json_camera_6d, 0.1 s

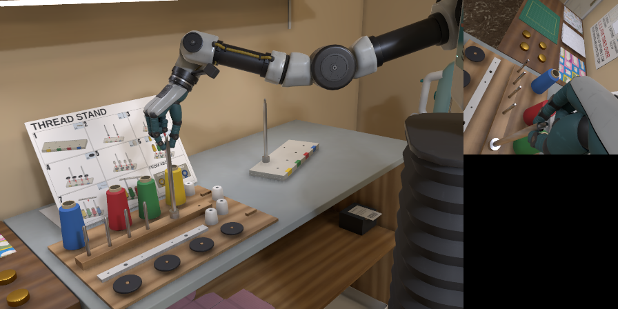R -153 -26 986, 5 94 34, -83 22 -51, 0, tips 15 36 124, 16 58 125, 7 44 68, -10 40 60, -21 40 54. Base. Camera 523, -5 -94 -34
{"arm": {"position": [-0.153, -0.026, 0.986], "rotation": [0.551, 0.255, -0.795, -0.833, 0.225, -0.506], "gripper": 0.000, "thumb": [0.015, 0.036, 0.124], "index": [0.016, 0.058, 0.125], "middle": [0.007, 0.044, 0.068], "ring": [-0.010, 0.040, 0.060], "little": [-0.021, 0.040, 0.054]}, "base": [0.000, 0.000, 0.000]}

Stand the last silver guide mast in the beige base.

{"arm": {"position": [-0.154, -0.027, 0.986], "rotation": [0.551, 0.255, -0.794, -0.833, 0.225, -0.506], "gripper": 0.000, "thumb": [0.017, 0.050, 0.119], "index": [0.018, 0.044, 0.120], "middle": [0.007, 0.044, 0.066], "ring": [-0.010, 0.041, 0.057], "little": [-0.021, 0.040, 0.052]}, "base": [0.000, 0.000, 0.000]}
